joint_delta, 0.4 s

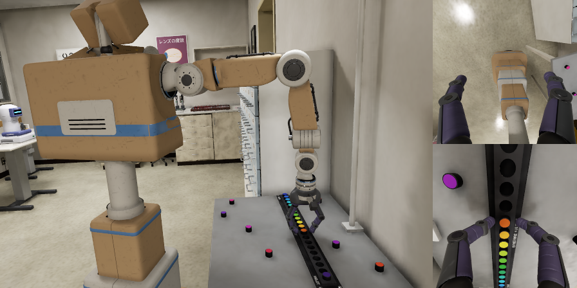R joints 1 98 -84 97 -3 2 -14, 74 -604 32, 7 2 -100, -26 96 0, 34, tips 0 -25 146, 0 26 147. L joints 120 -7 -112 73 -74 35 -101, 407 48 330, 0 0 -100, 0 -100 0, 126, tips 0 75 146, 0 -74 147. Torso joints 627. Base. Camera -816 -608 523, 93 29 -22, 29 -96 -6

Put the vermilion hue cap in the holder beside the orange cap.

R484543543479404536394498t500499500i500499500 L500499500499500500500500 B500500500
